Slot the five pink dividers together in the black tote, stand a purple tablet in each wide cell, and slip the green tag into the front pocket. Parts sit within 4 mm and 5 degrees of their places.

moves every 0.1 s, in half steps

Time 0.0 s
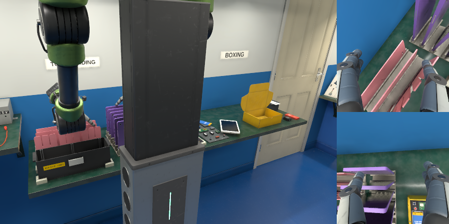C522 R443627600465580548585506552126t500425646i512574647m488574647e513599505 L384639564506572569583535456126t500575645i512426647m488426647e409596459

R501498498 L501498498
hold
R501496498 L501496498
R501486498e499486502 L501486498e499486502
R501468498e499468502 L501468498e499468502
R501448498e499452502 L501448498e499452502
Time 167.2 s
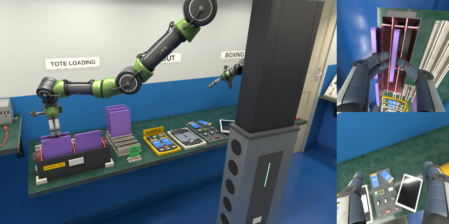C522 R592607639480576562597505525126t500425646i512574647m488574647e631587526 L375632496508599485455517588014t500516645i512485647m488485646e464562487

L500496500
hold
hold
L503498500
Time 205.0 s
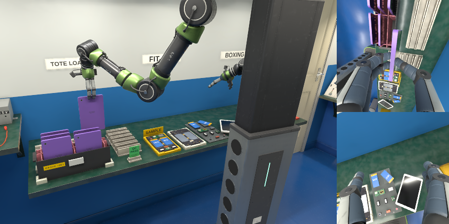C522 R592607639480576562597505525126t500425646i512574647m488574647e631587526 L406597536507599486454516588002t500510644i512490646m488491646e484575501

L472500396
L482504429
L491508460
L499508482
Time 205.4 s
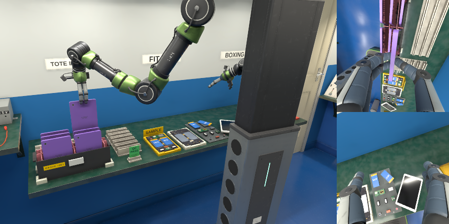C522 R592607639480576562597505525126t500425646i512574647m488574647e631587526 L401598520507599486454516587002t500510644i512491646m488491646e482575496

hold
hold
hold
hold
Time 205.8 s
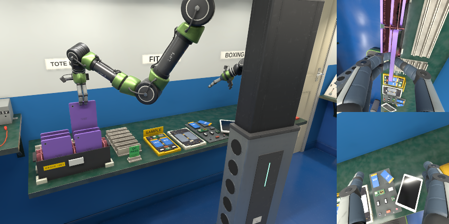C522 R592607639480576562597505525126t500425646i512574647m488574647e631587526 L401599519507599486454516587002t500510644i512491646m488491646e483575495

hold
hold
hold
hold
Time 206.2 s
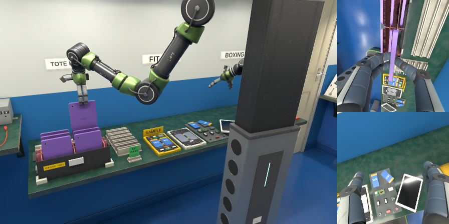C522 R592607639480576562597505525126t500425646i512574647m488574647e631587526 L401599519507599486454516587002t500510644i512491646m488491646e483575495

L504508501
L505522504
L505540504
L503554505
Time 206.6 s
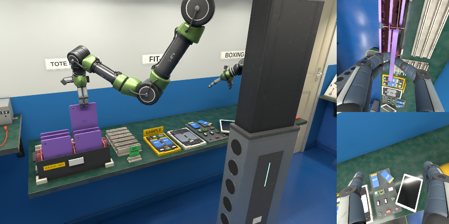C522 R592607639480576562597505525126t500425646i512574647m488574647e631587526 L401602520508599486454516587002t500510644i512491646m488491646e484576495

L503570502
L503584502
L503594500
L503594500
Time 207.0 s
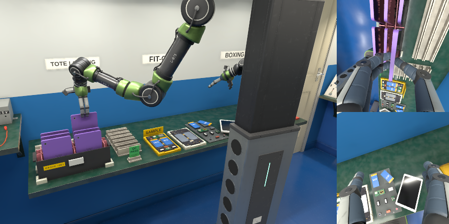C522 R592607639480576562597505525126t500425646i512574647m488574647e631587526 L401614520508599486454516587002t500510644i512491646m488491646e487577495

L503582500t500474485i500523488m500524487
L504564498
L504544498
L504526498
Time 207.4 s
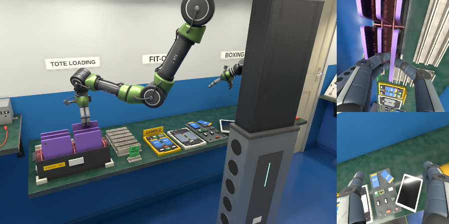C522 R592607639480576562597505525126t500425646i512574647m488574647e631587526 L401627520508599486454516587002t500510644i512491646m488491646e489578494

L503512500
hold
hold
hold
